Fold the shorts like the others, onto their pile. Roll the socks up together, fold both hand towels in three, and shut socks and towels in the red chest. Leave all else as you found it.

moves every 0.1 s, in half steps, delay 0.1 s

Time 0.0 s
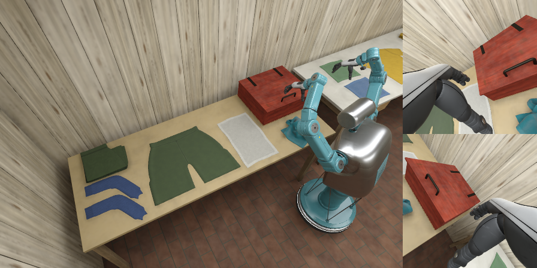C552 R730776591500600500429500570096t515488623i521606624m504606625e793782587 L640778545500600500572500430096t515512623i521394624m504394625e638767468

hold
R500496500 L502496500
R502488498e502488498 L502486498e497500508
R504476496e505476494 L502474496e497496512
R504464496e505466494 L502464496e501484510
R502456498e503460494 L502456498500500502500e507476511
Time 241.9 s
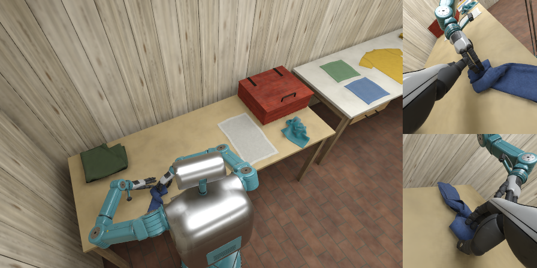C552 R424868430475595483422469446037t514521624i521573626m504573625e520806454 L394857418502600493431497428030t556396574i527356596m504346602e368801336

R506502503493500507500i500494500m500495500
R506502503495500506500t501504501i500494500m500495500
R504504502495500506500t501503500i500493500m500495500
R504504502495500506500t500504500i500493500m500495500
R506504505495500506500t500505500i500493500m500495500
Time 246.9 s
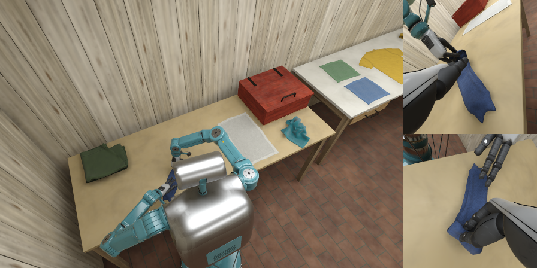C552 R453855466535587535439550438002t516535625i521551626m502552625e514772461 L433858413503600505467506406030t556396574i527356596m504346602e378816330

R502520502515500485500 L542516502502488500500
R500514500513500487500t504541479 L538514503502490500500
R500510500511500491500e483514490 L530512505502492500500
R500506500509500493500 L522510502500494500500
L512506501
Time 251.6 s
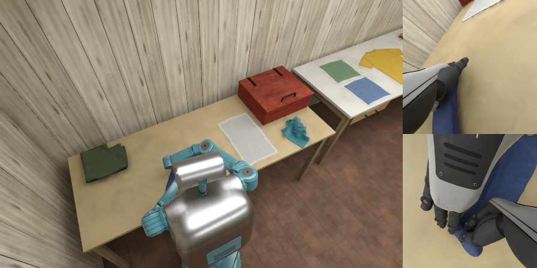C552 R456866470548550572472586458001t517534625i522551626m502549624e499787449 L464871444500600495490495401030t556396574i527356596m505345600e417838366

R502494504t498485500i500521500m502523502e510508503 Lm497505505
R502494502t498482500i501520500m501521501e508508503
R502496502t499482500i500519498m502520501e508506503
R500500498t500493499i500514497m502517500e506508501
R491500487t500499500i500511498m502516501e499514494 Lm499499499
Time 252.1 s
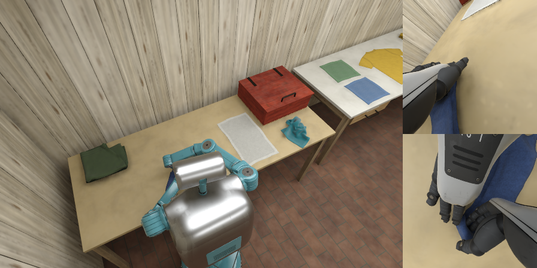C552 R456864471548550572472587458036t515519625i521572625m504568624e501788451 L464872444500600494490494401028t556396574i527356596m503350606e417837366

R482502478m501515501e491520485
R480500476496498502500i500505501m501514502e493518489 Lm500498498
R484496480490498505500t500501500m500513502e502510498 Lm501497497
R489488489483500511500i500502501e519508510
R494482497477500514500i500499501m499508502e532508519 L500500500m501499499
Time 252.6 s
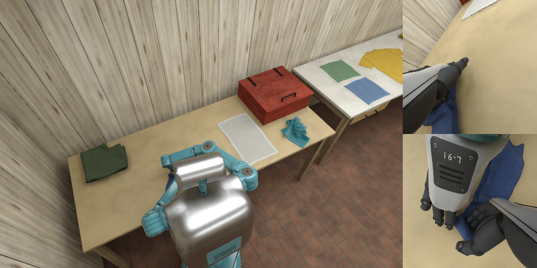C552 R452862468546555570470584454048t515518625i521581624m505580625e501791450 L464872444500600494490494401029t556396574i527356596m503347603e417838367

R498476502474500516500i500496501m499503501e536502525
R499474506474500516500i500494501m499497501
R499476506474500516500m499491500
R499482506474500516500i500497500m500491499
R499488508476500518500
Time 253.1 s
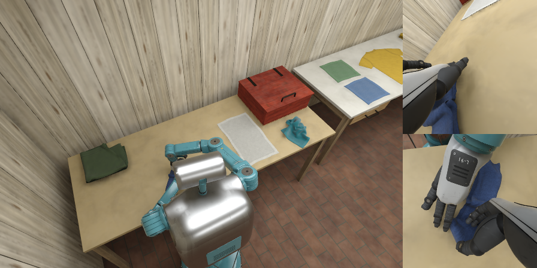C552 R452856468536576555459565437044t515518624i521576625m504580626e510791455 L464872444500600494490494401029t556396574i527356596m504347602e417838366

R501490508476500518500
R503492508474500516500m500499500
R503494508474500516500
R505494510474500516500e525500510
R507494513474502516500
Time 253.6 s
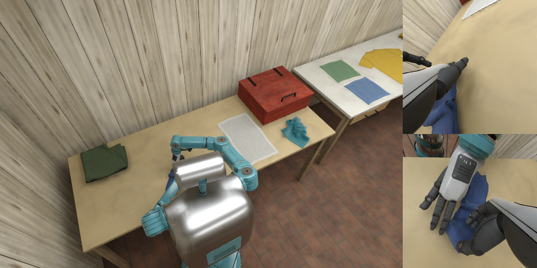C552 R452855469523591535450542424042t515519625i521575625m504576625e518793459 L464872444500600494490494401029t556396574i527356596m504347602e417838366

R507494513474500516500
R507496513474500516500
R507496513474500516500
R509496513476500516500
R511498513476500516500
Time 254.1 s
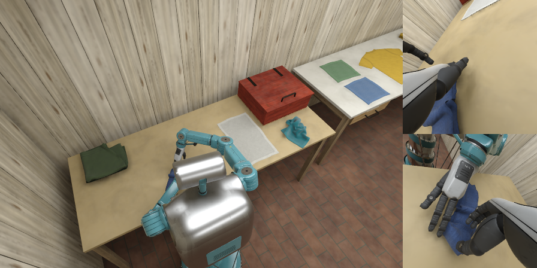C552 R453853472508599512446515417042t515519624i521575625m504575625e523795460 L464872444500600494490494401029t556396574i527356596m504347602e417838366

R511498515474500516500
R509500515477500514500
R507502513481500512500
R507500509485500511500
R505500507489500507500
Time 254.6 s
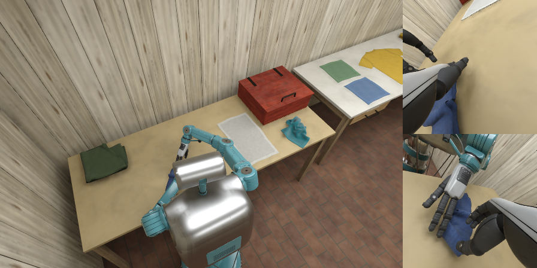C552 R455853474496600493445492417042t515519624i521575625m504575625e523797459 L464872444500600494490494401029t556396574i527356596m504347602e417838367

R504500504
hold
hold
hold
hold
R502500500500502500500 L502500500 B500499502
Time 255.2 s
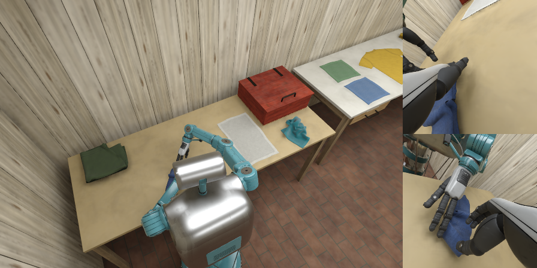C552 R456853475493599489446486417042t515519624i521575625m504575625e522797459 L464872444500600494490494401029t556396574i527356596m504347602e417838367

R506500501 L504500500498502502500 B500498504
R508502501500502500500 L504500498498504502500 B501498506
R510502501500504500500 L506500499500504500500 B501497508
R510500499500504500500 L506500501502504500500 B501496511
R514500499500506500500 L508500499500504500500 B502495512
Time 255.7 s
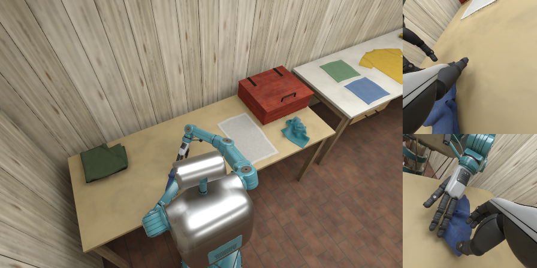C552 R455853475493599489445487417042t515519624i521575625m504575625e524798460 L464872444499600493490493401029t556396574i527356596m504347602e418837366

R516500501500506500500 L510500499500506500500 B502494514
R518500502500506500500 L510500499500506500500 B502494516
R520500500500506500500 L512500499500508500500 B502494517
R522500500500508500500 L512500497500508500500 B502493518
R522500500498508500500 L512500499500508500500 B502492519
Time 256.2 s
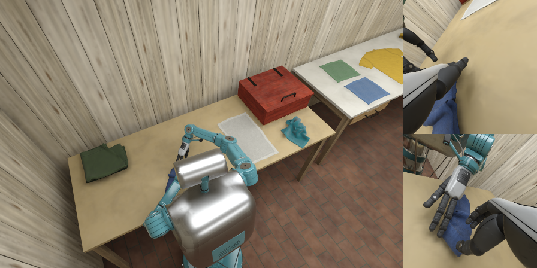C552 R455853475493599489446487417042t515519624i521575625m504575625e528800466 L464872444499600493490493401029t556396574i527356596m504347602e420837365

R524500500498508500500e537500507 L514500499500508500500 B503492521
R524500500500510500500 L514500499500508500500 B503491522
R524500502500510500500 L514500497500510500500 B503491522
R526500500500508500500 L516500497500510500500 B503491523
R526500500500508500500 L516500497500510500500 B503491523
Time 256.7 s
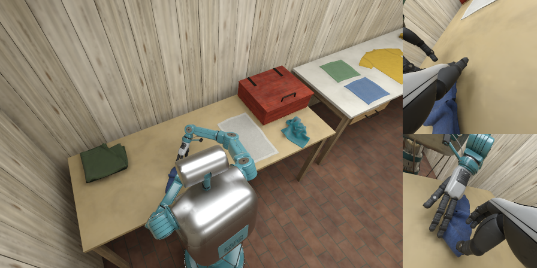C552 R455853475493599489445487417042t515519624i521575625m504575625e533801473 L463872444499600493490493401029t556396574i527356596m504347602e423837363

R526502500500510500500 L514500497500510500500 B503491523
R526500500500510500500 L516500497500508498500 B503491523
R526500500500510500500 L516500497500508498500 B503491523
R524500500500510500500 L516500497500510500500e495496508 B502491523
R524500500500508500500 L516500499500510500500 B502491522
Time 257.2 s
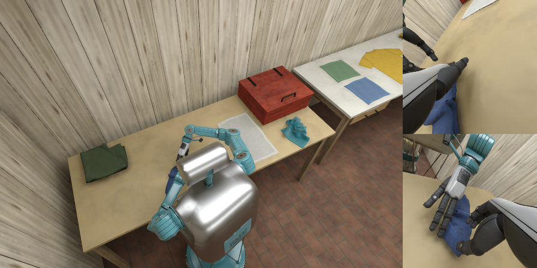C552 R455853475493599489445487417042t515519624i521575625m504575625e536802481 L463872444500600493491493401029t556396574i527356596m504347602e427837360

R524500500498508500500 L514500499500508500500 B503492521
R524500500498508500500 L512500499500508500500 B503492520
R520500502500508500500 L512500499500508500500 B502493519
R520500500500508500500 L512500497500508500500 B502493518
R520500500500506500500 L512500497500506500500 B502494517
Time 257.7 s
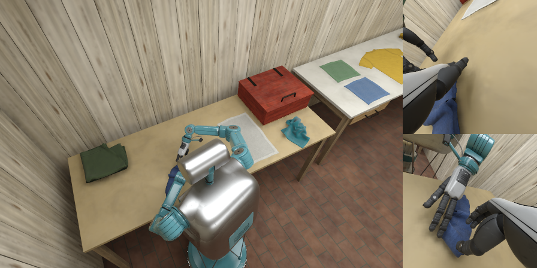C552 R455853475493599489445487417042t515519624i521575625m504575625e538803488 L463872444499600493490493401029t556396574i527356596m504347602e429836359

R516500501500506500500 L508500499500506500500 B502494515
R514500501500506500500 L508500499500506500500 B502495513
R512500499 L508500499500504500500 B501495511
R510500499500502500500 L506500499500504500500 B501496509
R508500501500504500500 L506500501 B501497507
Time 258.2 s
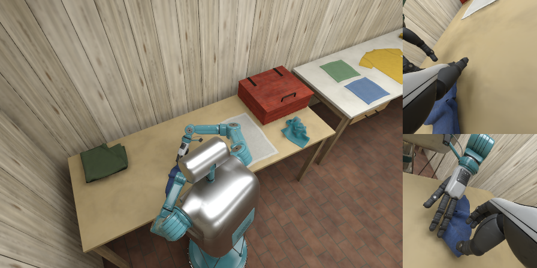C552 R455853475493599489446487417042t515519624i521575625m504575625e538802493 L463872444499600493491493401029t556396574i527356596m504347602e431836358

R506500501 B501498505
L502500500 B500499503
R502500500
hold
hold
